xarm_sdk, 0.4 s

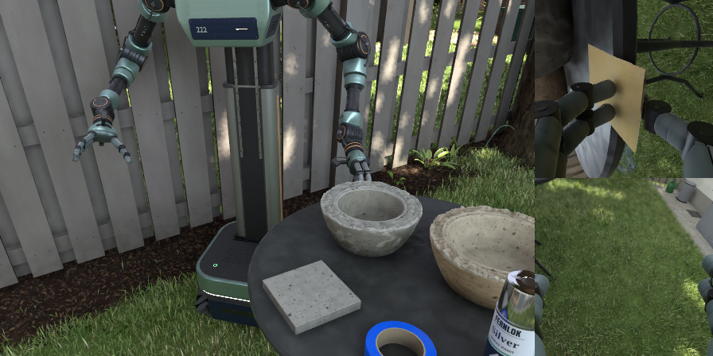R 442 -300 859, 79 49 -37, 60 -75 29, 126, tips 0 -75 146, 12 74 147, -12 74 147. L 241 473 719, 83 30 -47, -44 -17 -88, 12, tips 0 14 145, 12 -15 147, -12 -15 147. Camera 1401 528 1330, -86 -27 -44, -28 96 -4
right.set_servo_cartesian([441.9, -300.0, 858.7, 141.4, -62.1, 73.7])
right.set_gripper_position(850)
right.move_thumb(0.0, -74.9, 145.6)
right.move_index(11.5, 73.6, 146.7)
right.move_middle(-11.5, 73.6, 146.7)
left.set_servo_cartesian([241.2, 473.0, 719.0, -118.2, -0.4, -69.8])
left.set_gripper_position(80)
left.move_thumb(0.0, 14.4, 145.4)
left.move_index(11.5, -14.5, 146.6)
left.move_middle(-11.5, -14.5, 146.6)

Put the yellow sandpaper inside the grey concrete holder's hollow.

right.set_servo_cartesian([441.7, -300.2, 858.8, 141.4, -62.1, 73.7])
left.set_servo_cartesian([241.0, 472.7, 719.1, -118.2, -0.4, -69.8])
left.set_gripper_position(0)
left.move_thumb(0.0, 6.4, 145.4)
left.move_index(11.5, -7.0, 146.7)
left.move_middle(-11.5, -6.9, 146.5)
